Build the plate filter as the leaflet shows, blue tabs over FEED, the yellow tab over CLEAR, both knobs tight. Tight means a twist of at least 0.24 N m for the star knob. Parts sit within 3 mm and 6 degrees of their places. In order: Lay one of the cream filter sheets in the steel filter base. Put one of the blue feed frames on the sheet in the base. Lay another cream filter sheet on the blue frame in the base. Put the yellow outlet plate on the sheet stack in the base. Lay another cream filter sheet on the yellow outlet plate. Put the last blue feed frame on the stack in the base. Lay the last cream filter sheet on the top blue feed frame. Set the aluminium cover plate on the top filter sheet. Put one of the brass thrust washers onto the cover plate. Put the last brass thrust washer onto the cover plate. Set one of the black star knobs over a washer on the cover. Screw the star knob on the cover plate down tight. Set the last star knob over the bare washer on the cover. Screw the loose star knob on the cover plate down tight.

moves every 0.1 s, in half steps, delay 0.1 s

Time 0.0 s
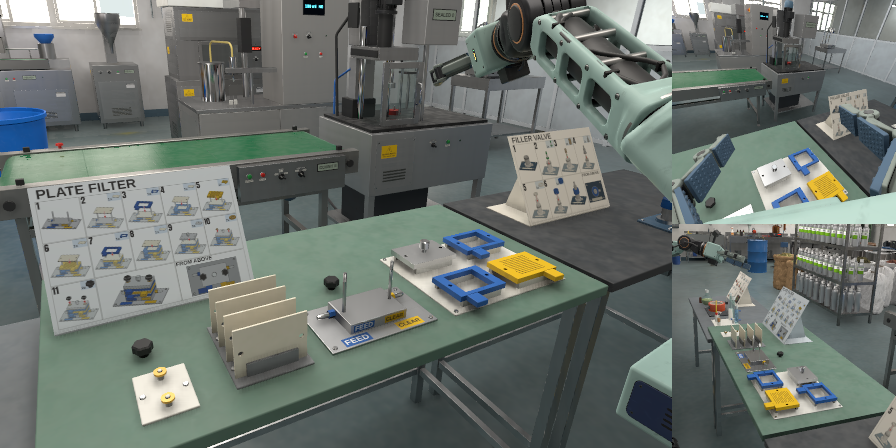C523 R565512466503524597594466505138e579532319

hold
B500501500
B499505500
B499510500
B498515500
B498519500
B497524500
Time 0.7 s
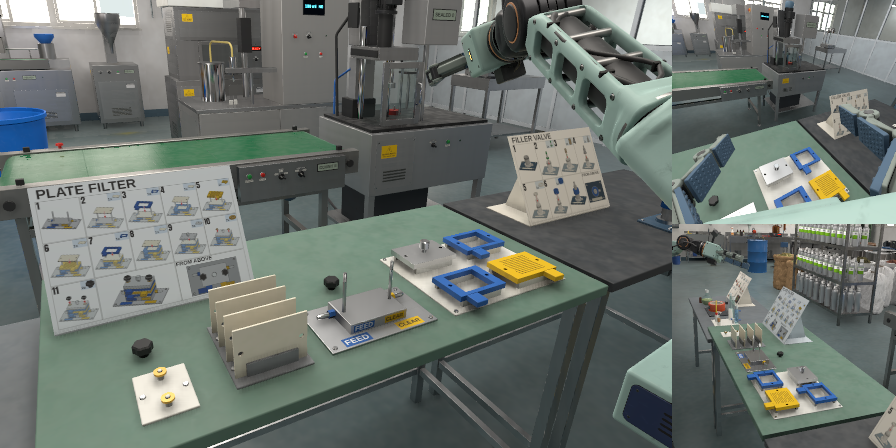C523 R562512464503525597594466505138e576531317

B497528501
B496530501
B496533500
B496535500
B496536500
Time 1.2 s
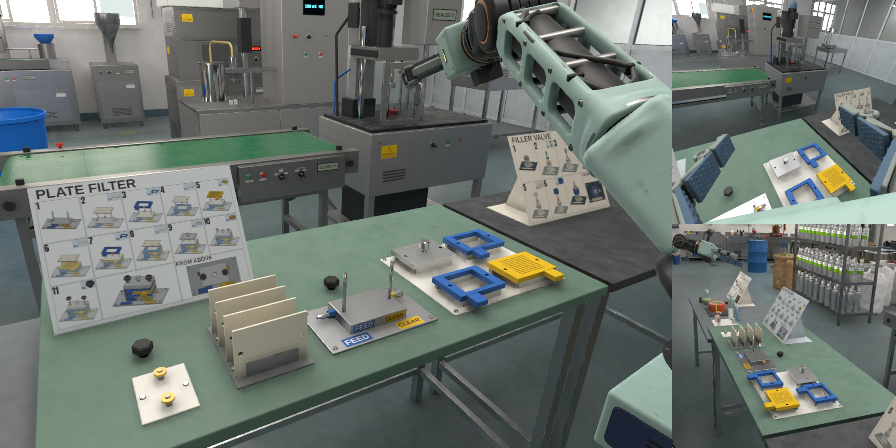C523 R550512454503525597594466506138e565532307

B495536500
B495537500
B495536501
B496535501
B496532500
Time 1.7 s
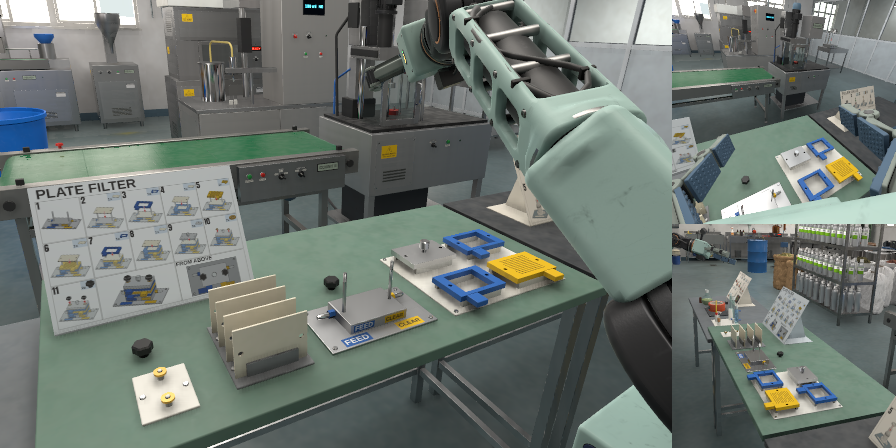C523 R535512440503524597594466506138e549531293

B496530500
B497526500
B498523500
B498518500
B498514500
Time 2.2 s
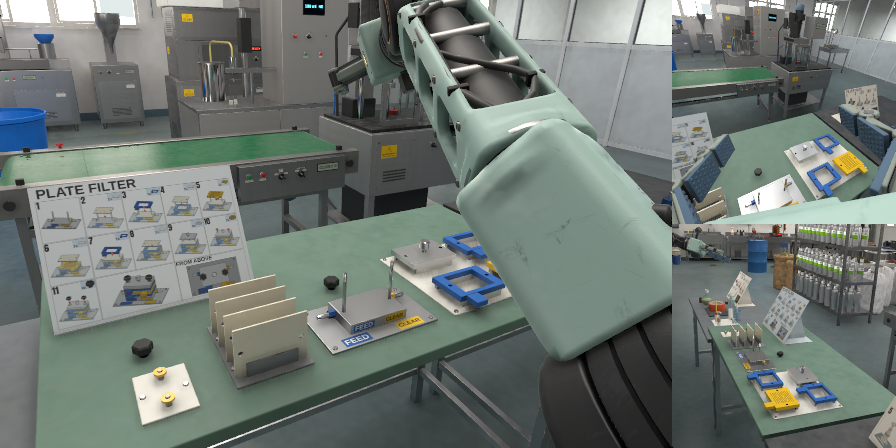C523 R523512430503524597594466506138e537532283

B499509500
B499504500
hold
hold
hold
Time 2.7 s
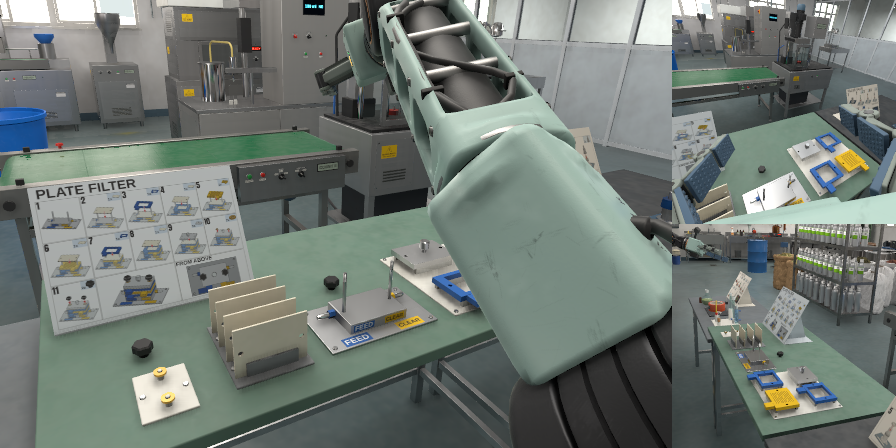C523 R520512427503524597594466506138e534532280

hold
hold
hold
R500504500
R500516500e500516500
R500530500e500532500
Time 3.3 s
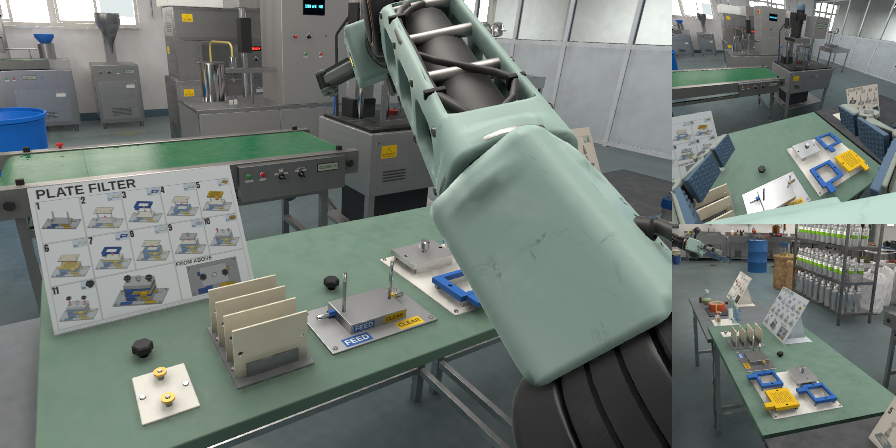C523 R520513427503524597594466506138e534532280

R500542500e500542500
R500552500e501548497
R500554500e501548497
R500546500e500544500
R500542500e500542500
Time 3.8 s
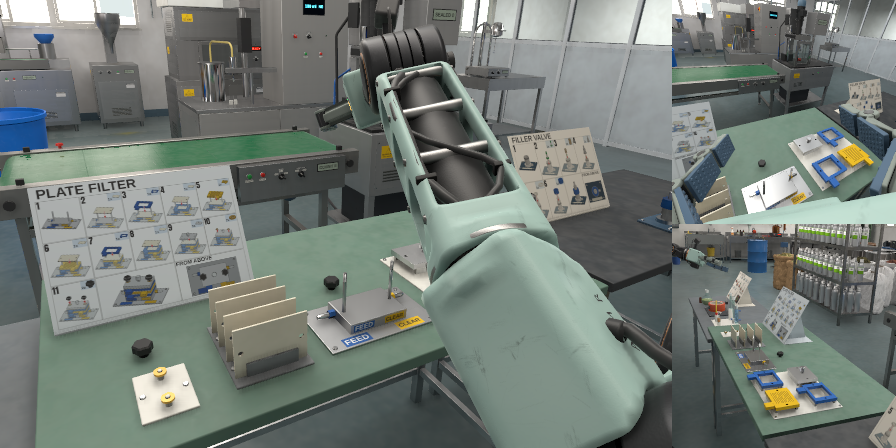C523 R520526427503524597594466506138e534543280

R500542500e500542500
R500542500e500542500
R500542500e500542500
R500540500e500542500
R500542500e500542500
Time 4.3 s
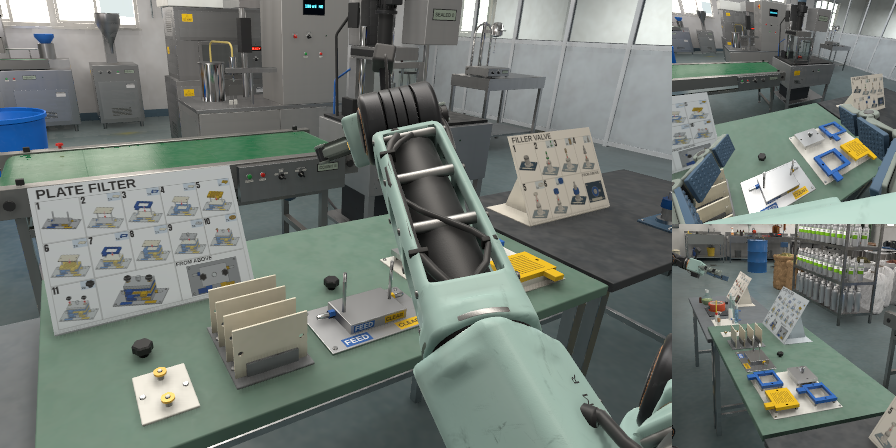C523 R520537427503524597594466506138e534555280

R500536500e499540503
R500524500e499532503
R500510500
hold
hold
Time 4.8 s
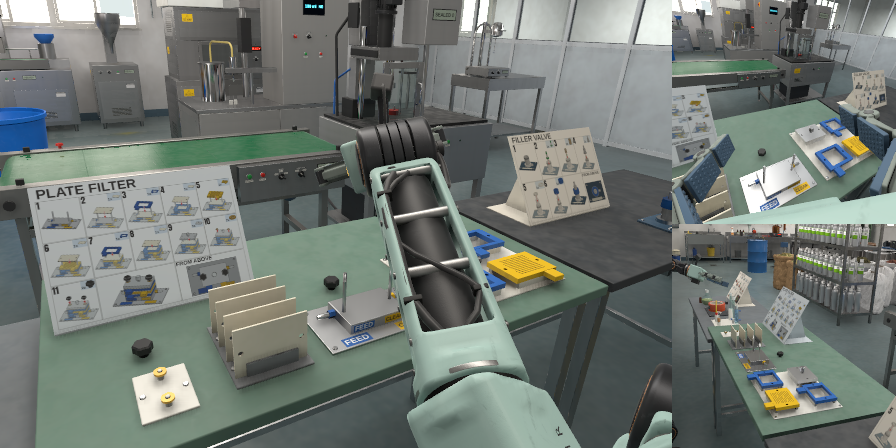C523 R520544427503524597594466506138e534564280

R500502500
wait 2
R501502502499500498500
R507508508495500499500
R513518518491500496500
R520528525484502493500e493472523
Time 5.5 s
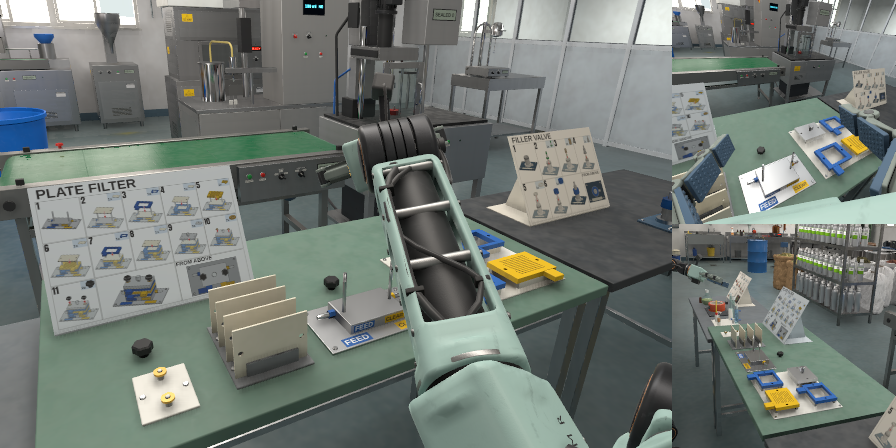C523 R521545428503527596593465507138e534562281

R528536530479502492500e491464531
R533544536475498489500e495450538
R539550537470496490500e499438545
R541556536466496490500e503432555
R542560535464492491500e508428563
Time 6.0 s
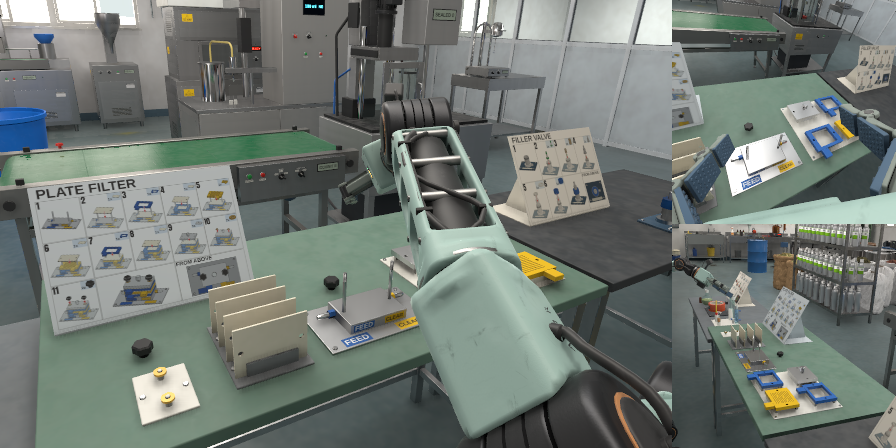C523 R529556437506548588590459516138e533550290

R543560532463488492500e515424568
R543560525460484496500e521422574
R540558520460480499500e530422577
R537554515462476502500e541424580
R535546512466474506500e549428578
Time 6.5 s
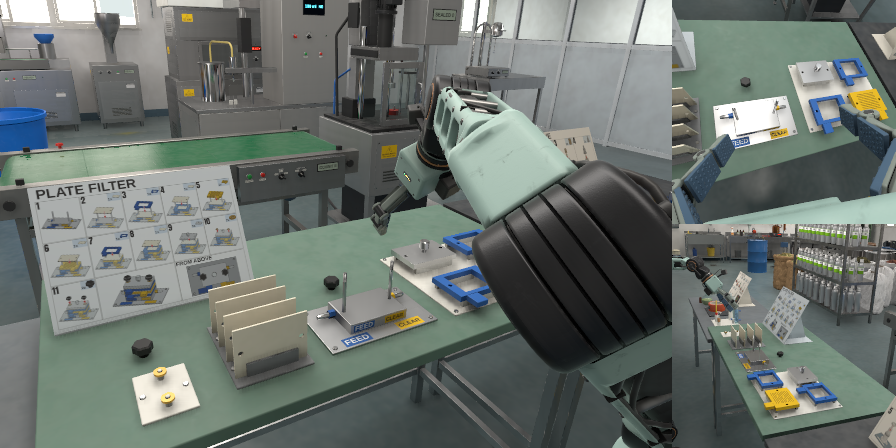C523 R541573445498576565583466543138e538530309

R532538506468472510500e558432577
R527528502473468514500e566436575
R522518498478466518500e573444570
R521508497482468520500e578452563
R519500496487470522500e579460557
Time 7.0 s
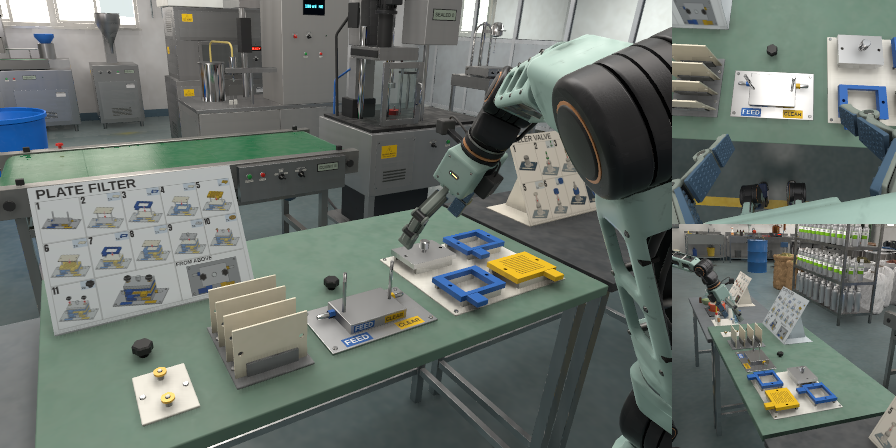C523 R549581446472588539569490572138e554512329

R517494497493470523500e578468549
R516488495496472524500e573474540
R516482495499476522500e569480533
R514480496502478520500e564484525
R514482496504482519500e556490520
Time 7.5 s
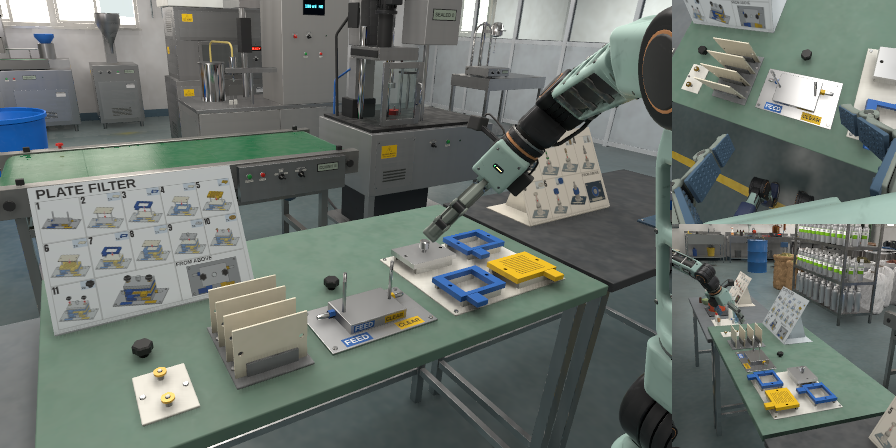C523 R553578445446581524548505588138e575503342

R512484497503486517500e547494516
R509486499503490512500
R506490499502492508500
hold
hold
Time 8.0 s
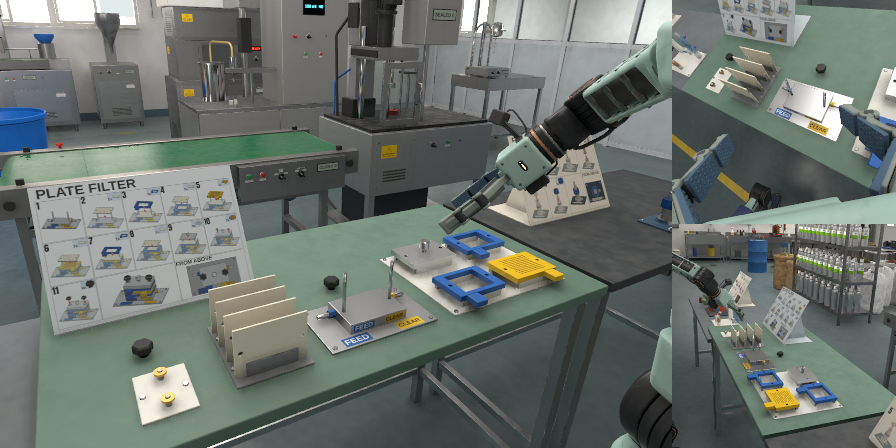C523 R556575444435573520537507593138e587501346

hold
hold
R498498501
R497494499501500502500
R496492500503498501500
R494490501504496502500
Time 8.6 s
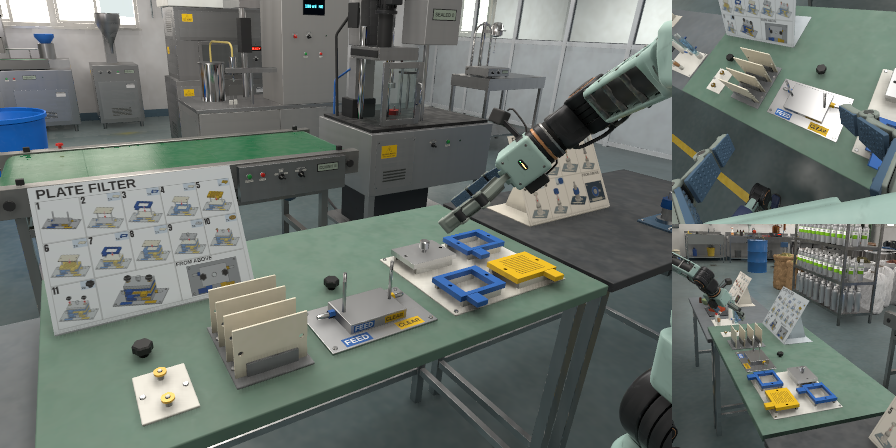C523 R556574444434573520537507593138e587501346

R489486502503494505500e519498500
R489482502503494505500e523498500
R487480501505494504500e521498499
R485478502506492506500e519498500
R485478502505492509500e521498504
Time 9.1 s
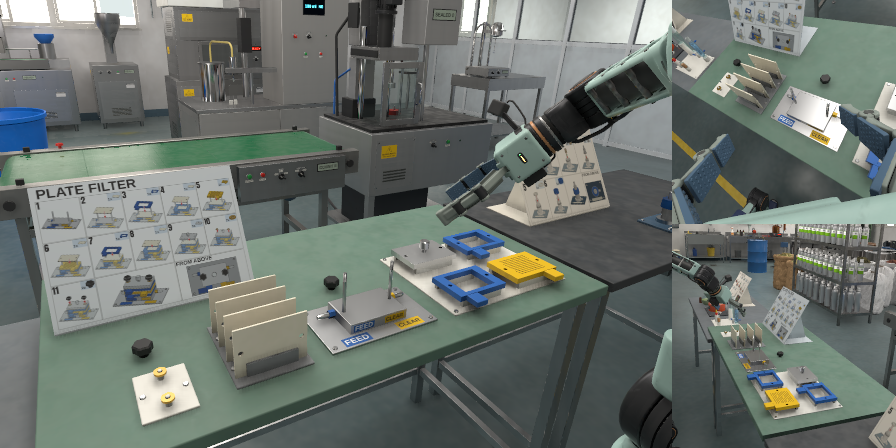C523 R553570444431570520532505595138e590501346

R486478504505492509500e523500507
R481478504505490509500e524500509
R480478505505490509500
R481480507504490507500
R477484505504488507500e524502521
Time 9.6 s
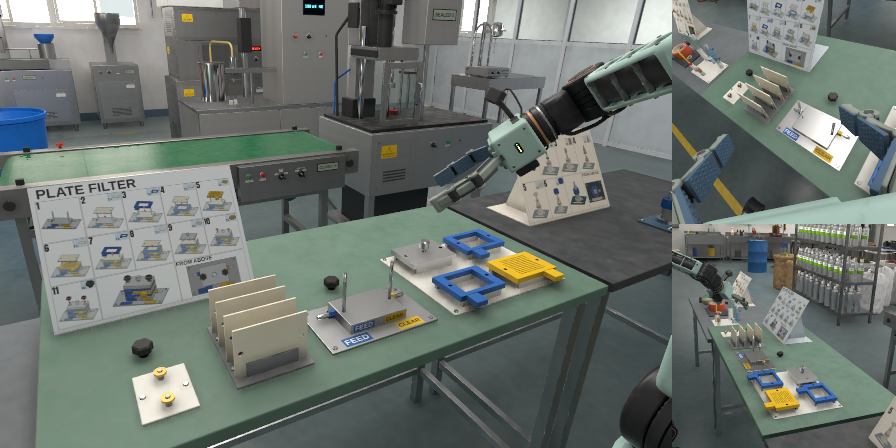C523 R549564446425564517523502597138e597501348

R475490508503488510500e517504525
R470494509503488510500e516506530
R471498510502488508500e513506534
R470502509501488506500e510506536
R466510509500488504500e505508539
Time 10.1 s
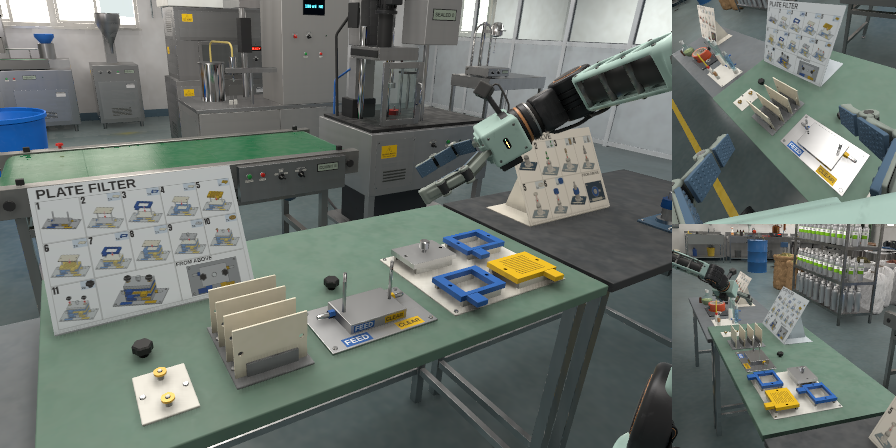C523 R542561448419558510512500599138e602502355

R464516510499488503500e498510543
R461520509499486503500e492512545
R457526507498486501500e486512543
R455532506500488500500e480512540
R454536505499488498500e474512539
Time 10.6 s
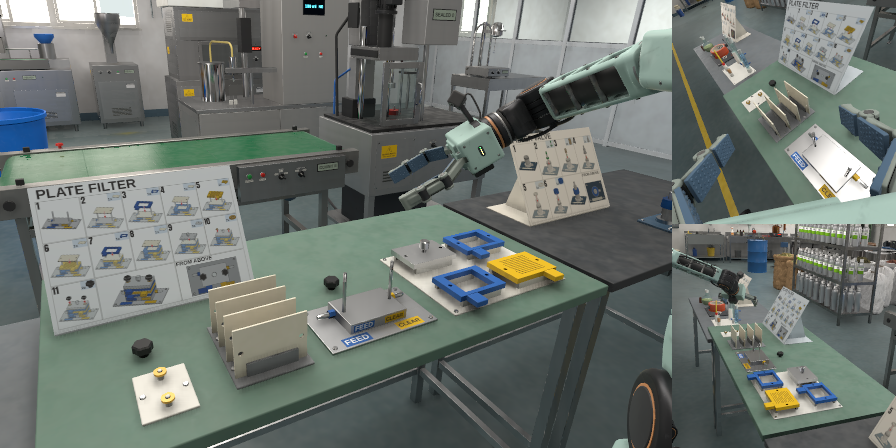C523 R531566450417556498499502600138e601505367

R452538501500488496500e469514537
R451542499500488496500e464514533
R450544495501488495500e460516531
R449544493500486493500e455516527
R450544491502486492500e453516523
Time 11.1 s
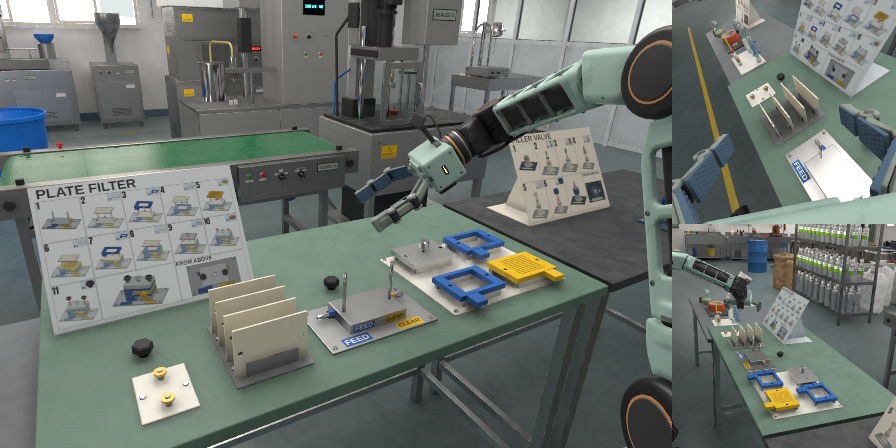C523 R518577451420559487486502599138e592509378

R452544489502488492500e452514517
R454542486504488491500e453514512
R457540484504488491500e453514507
R460538484504488491500e454514505
R462534483505490492500e456512501
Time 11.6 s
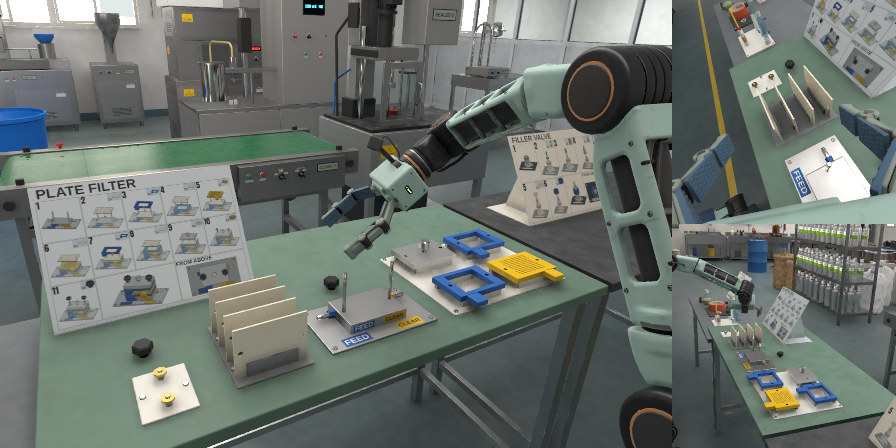C523 R505589448428565479474502596138e579514383

R465530484505490492500e460510499
R469526484505490492500e461510498
R473524486505490492500e465510496
R476520487506492494500e471508494
R478518487504494495500e475508494
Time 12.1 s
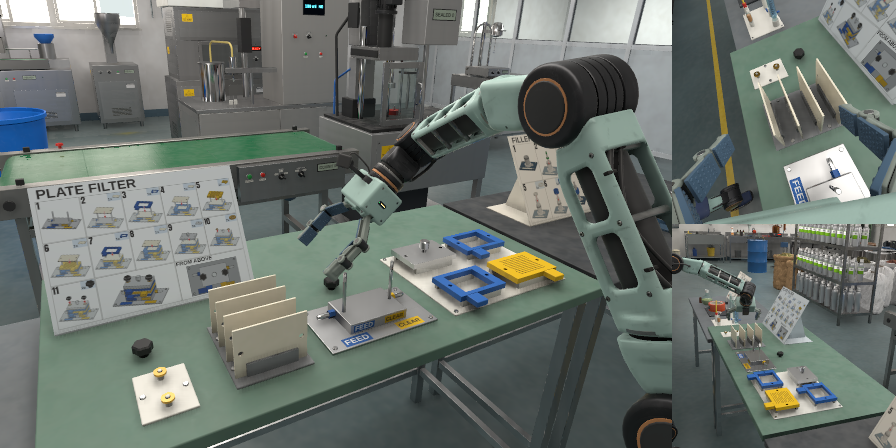C523 R495597443435571474464501593138e568517383

R485514490502496496500e481506495
R489510493502496496500e486504497
R492506495e490502499
hold
hold
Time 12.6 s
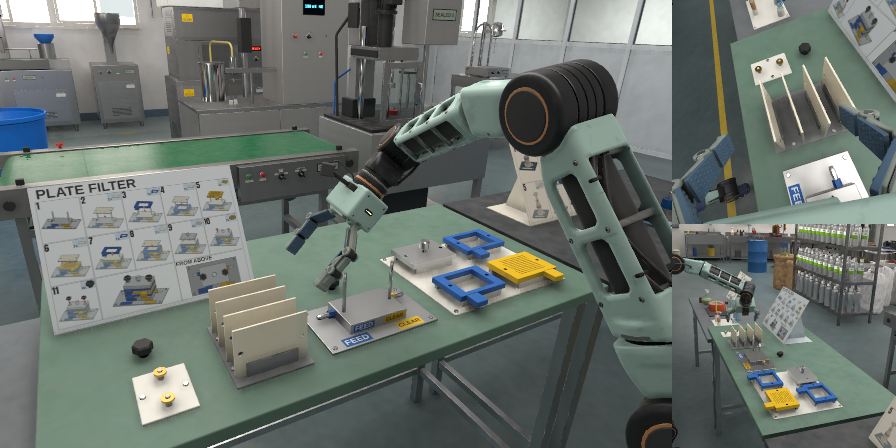C523 R491601441439574473460500592138e563518382

R499500498
hold
hold
R494510487501496495460
R488522472502494487460
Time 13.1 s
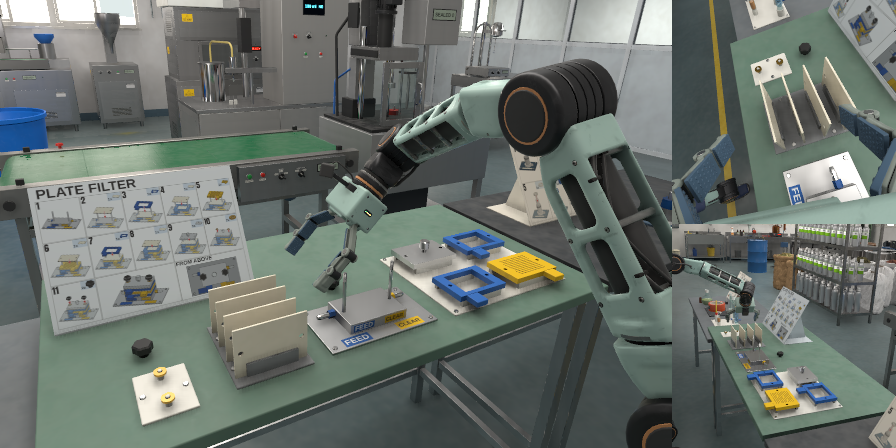C523 R491601441439575473460500592138e563518382

R481528460504492484460
R480530456507490484460
R482524462509492488460
R486516473508494490460
R494506487504496495460
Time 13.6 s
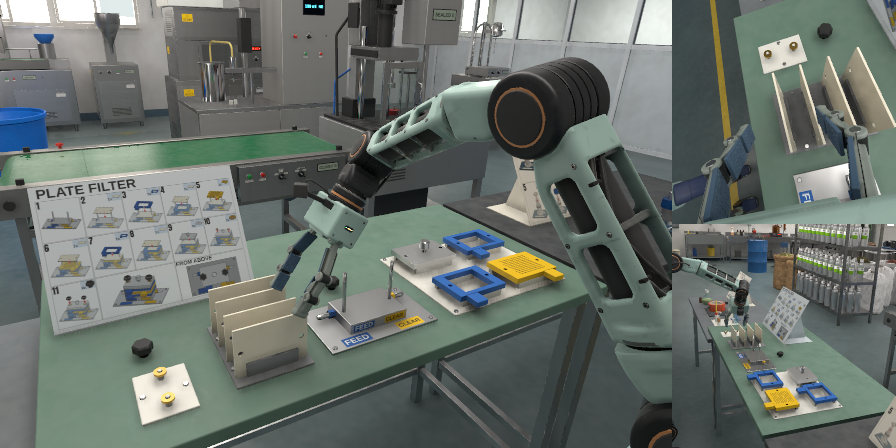C523 R486608430451583474453500588082e559518377

R498502497502498499460
R500500500500500500468
hold
hold
R496508498
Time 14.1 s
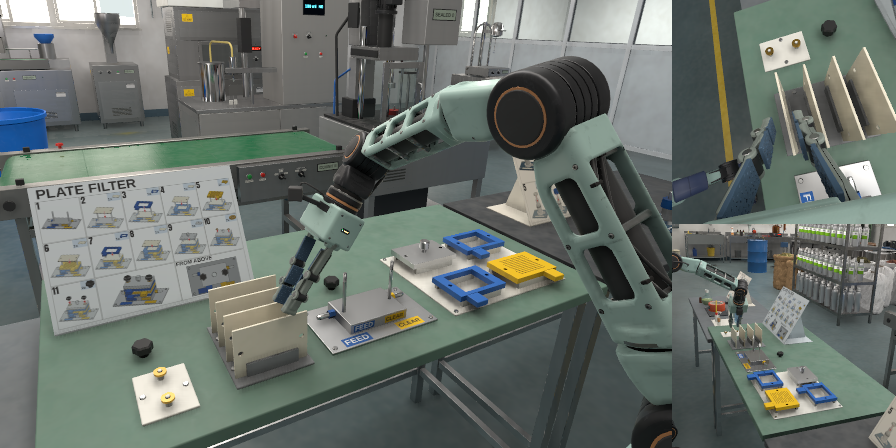C523 R486609429453584474452500588028e558518375

R490522495
R484532493
R481536492
R484534493
R488526496
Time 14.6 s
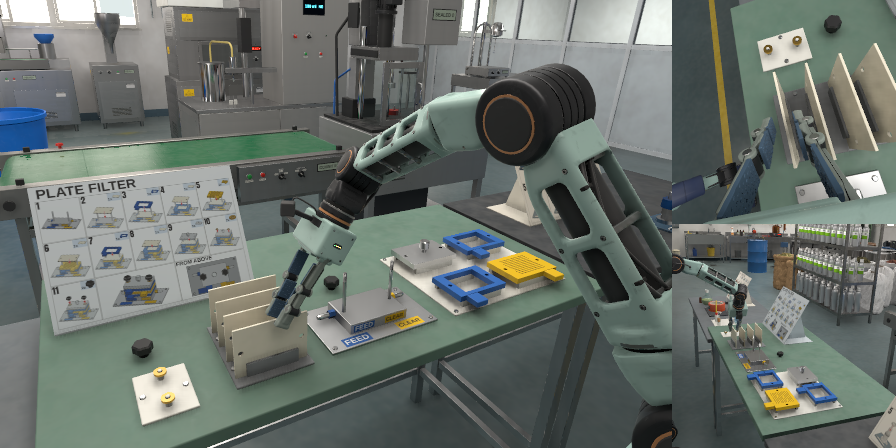C523 R482616428453584474452500588028e556520377

R493514497
R497504499
hold
R500500500501500502472
hold
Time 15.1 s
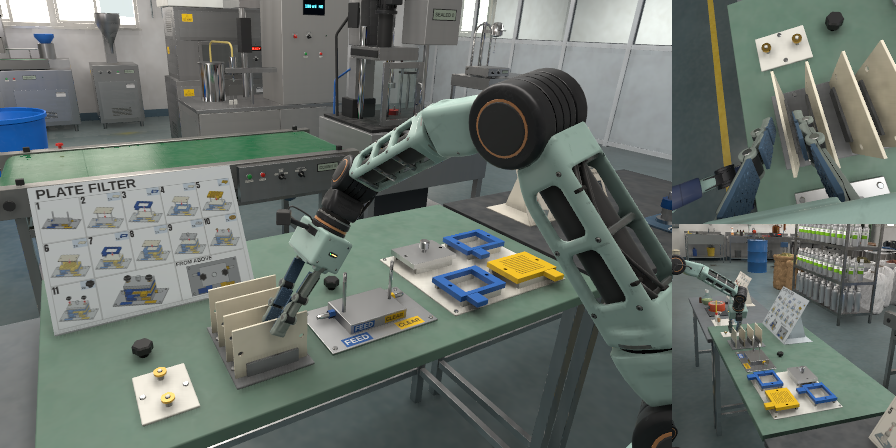C523 R481619427453584474452500588028e554521377

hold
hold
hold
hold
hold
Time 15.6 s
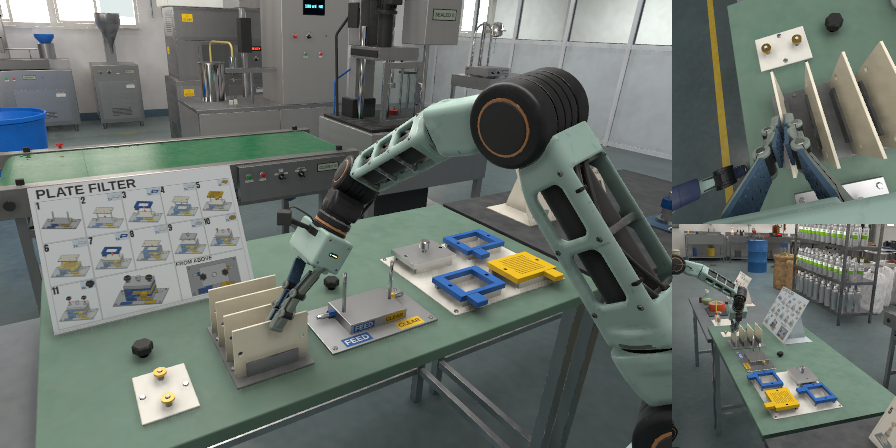C523 R481619427452584474452499588003e554520377

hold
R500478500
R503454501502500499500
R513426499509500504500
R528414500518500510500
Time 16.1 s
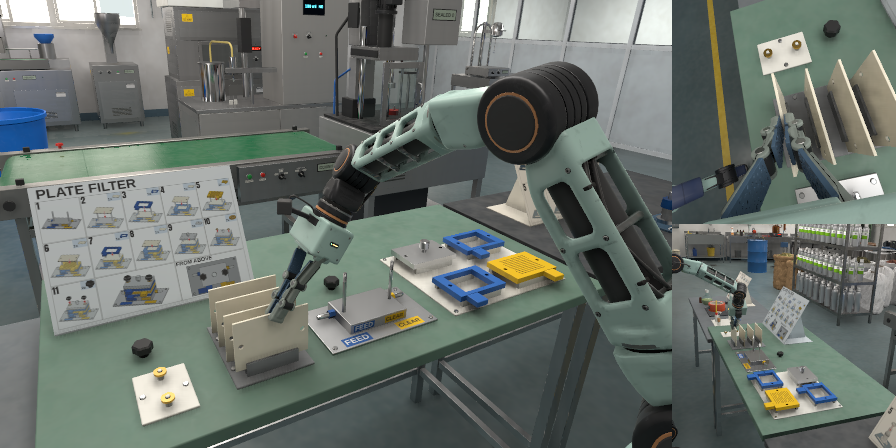C523 R481612427452584476452498588005e556519376

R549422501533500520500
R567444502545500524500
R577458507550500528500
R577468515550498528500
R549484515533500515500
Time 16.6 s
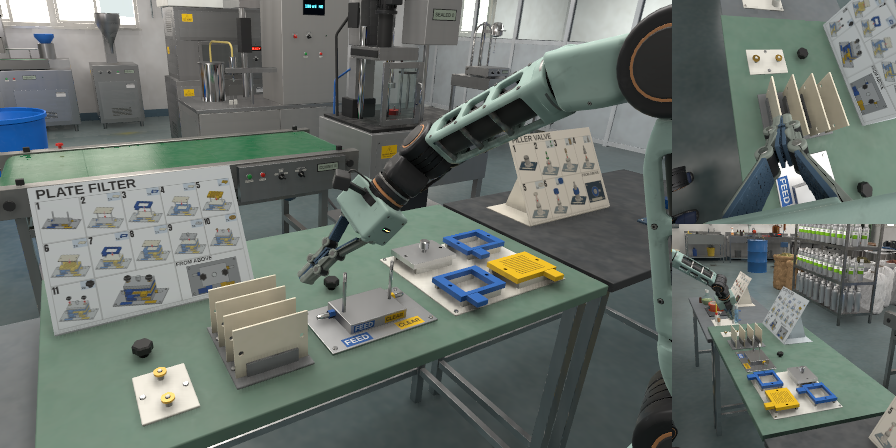C523 R497595428434575506457456579000e579504357

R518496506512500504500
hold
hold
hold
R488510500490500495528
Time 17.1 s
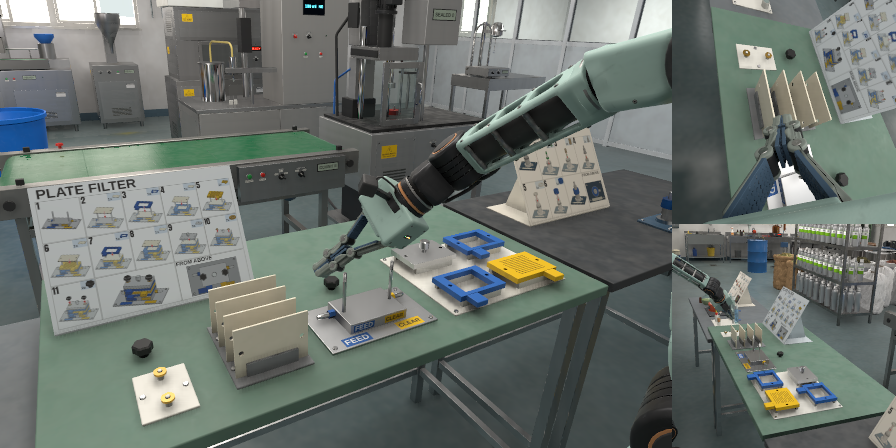C523 R501593430431571513459447574000e587502352

R478524502479500489500
R460540503465500481500
R451548504455500476500
R449552505454500474500
R455546504459502475500
